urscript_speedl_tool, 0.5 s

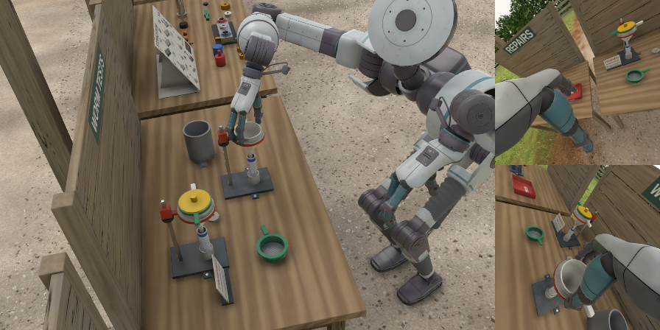R -97 974 1278, -3 100 1, -58 -1 -81, 95, tips 21 0 153, 34 115 155, 9 116 154. L 291 852 789, 0 100 0, 88 0 48, 119, tips 21 14 152, 30 -130 154, 6 -130 154. Base. Camera 1219, -7 66 75, 99 10 0

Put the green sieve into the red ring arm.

speedl(in_tool([0.022, 0.013, -0.060, 0.00, 0.00, 0.11]), a=5) # right
rq_move(34) # right
set_thumb([0.000, -0.006, 0.000]) # right
set_index([0.000, 0.007, 0.000]) # right
set_middle([0.000, 0.007, 0.000]) # right
speedl(in_tool([0.000, 0.000, 0.000, 0.00, 0.00, 0.00]), a=5) # left
rq_move(0) # left
set_thumb([0.000, 0.000, 0.000]) # left
set_index([0.000, 0.000, 0.000]) # left
set_middle([0.000, 0.000, 0.000]) # left
set_base([0.000, 0.000, 0.000])
